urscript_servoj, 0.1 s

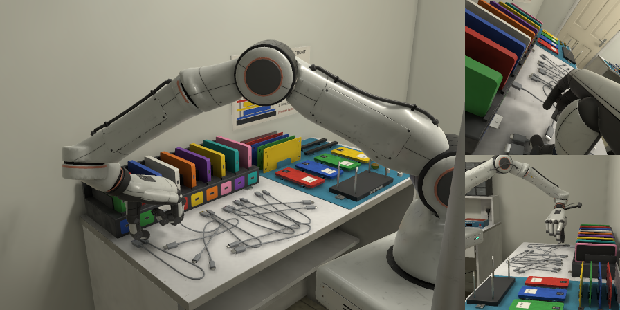R joints -45 55 67 -70 110 109, 591 316 36, 9 -15 -98, 4 -99 16, 36, tips 21 27 164, 21 106 165, 9 61 105, -14 57 94, -30 55 84. Torso joints 518. Base. Camera -317 684 572, 79 -51 -34, -55 -84 -2
servoj([-0.7895, 0.9672, 1.1654, -1.2245, 1.9144, 1.9100])
rq_move(188)
set_thumb([0.021, 0.027, 0.164])
set_index([0.021, 0.106, 0.165])
set_middle([0.009, 0.061, 0.105])
set_ring([-0.014, 0.057, 0.094])
set_little([-0.030, 0.055, 0.084])
set_torso([0.518])
set_base([0.000, 0.000, 0.0000])

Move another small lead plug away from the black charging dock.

servoj([-0.7897, 0.9645, 1.1740, -1.2236, 1.9035, 1.9122])
set_middle([0.009, 0.062, 0.105])
set_little([-0.030, 0.056, 0.084])
set_base([0.000, 0.000, 0.0002])
